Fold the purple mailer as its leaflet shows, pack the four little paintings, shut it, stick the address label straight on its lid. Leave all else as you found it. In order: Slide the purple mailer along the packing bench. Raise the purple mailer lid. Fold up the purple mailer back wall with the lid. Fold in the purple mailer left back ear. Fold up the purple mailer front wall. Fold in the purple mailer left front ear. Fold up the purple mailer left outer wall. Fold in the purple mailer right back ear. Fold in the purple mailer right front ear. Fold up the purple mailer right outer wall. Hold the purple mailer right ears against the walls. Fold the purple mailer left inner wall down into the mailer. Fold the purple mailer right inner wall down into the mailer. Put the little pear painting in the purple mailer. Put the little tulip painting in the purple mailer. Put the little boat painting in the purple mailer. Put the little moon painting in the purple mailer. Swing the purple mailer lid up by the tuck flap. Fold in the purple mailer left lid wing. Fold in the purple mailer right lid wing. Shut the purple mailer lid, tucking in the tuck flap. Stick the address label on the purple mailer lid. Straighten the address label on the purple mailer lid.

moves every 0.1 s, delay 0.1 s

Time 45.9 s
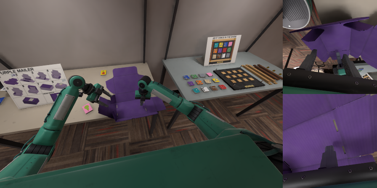C550 R500657354488598485599512500000e582622314 L446628342557582501517487598065e381625264

R522496502489514507500 L503502501504512506500
R522496503490514507500 L504502501504512506500
R522496506490514507500 L505502500504512506500
R523498508489514507500 L504502500505512507500e497486513
R523499508489514507500 L503503501505512507500e492481514
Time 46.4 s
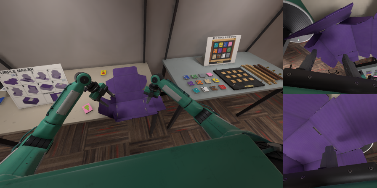C550 R511655357470591471593522471000e592623309 L447629342547588495540484590065e379619270

R522498509490513507500 L503503501504512506500
R522498509490513507500 L503502501504512506500
R522498509490514507500 L504502501504513506500
R522498509490514507500 L504502500504513506500e499486512
R521498509489514507500 L504502500504512506500e495481512
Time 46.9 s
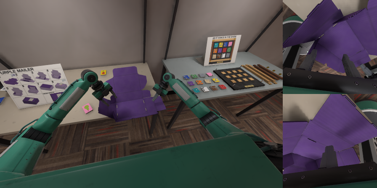C550 R523654362450579465579524444000e599624304 L449631343534594493562483577065e378612277

R517499512489514507500 L503502501505512506500e498485512
R512501515490514507500 L503502501504512506500
R504502520490514507500 L503502500504512506500
R498502523490514507500 L504502500504512506500
R495503524490514507500 L503502501504512506500
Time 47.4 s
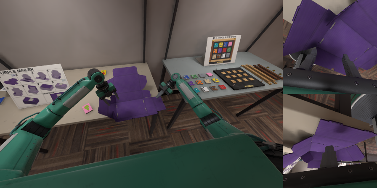C550 R529655371431564465558520421000e600626302 L451633344521597494579486559065e378606282

R495503525490514507500 L503502501504512507500e502488511
R495503525490514507500 L504502500505512507500e498482512
R496503525490514506500 L503502500505512506500e500485510
R496504525489514506500 L503502500504512506500
R493503526490513507500 L506503501504512506500
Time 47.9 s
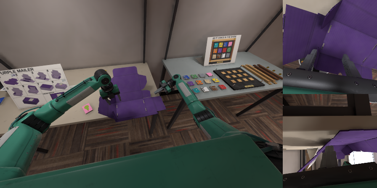C550 R527657385416548474533508406000e591625307 L453635345508600498592493539065e378600287

R485505528494509505500 L517512504504512506500
R474505528498505502500 L528522506504511505500
R463503514499502500500 L531530506503507503500
R458501498 L527535504
R472499492 L516542501
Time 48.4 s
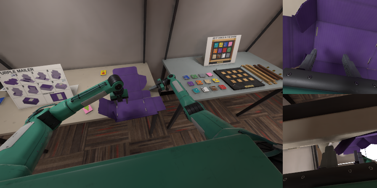C550 R514660396411540480522500403000e578620316 L464646348499600503598500522065e388602293

R490498495 L506545499500500500500
L500533499e503510495
L500518499
L499510500
L500510499
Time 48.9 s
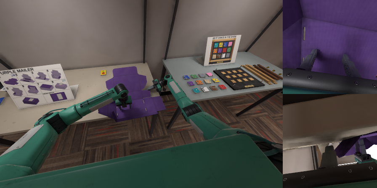C550 R509660395411541480522501402000e575622315 L467662348499600503598500522065e392609292

L500509499
L500510499
hold
L500511499
hold
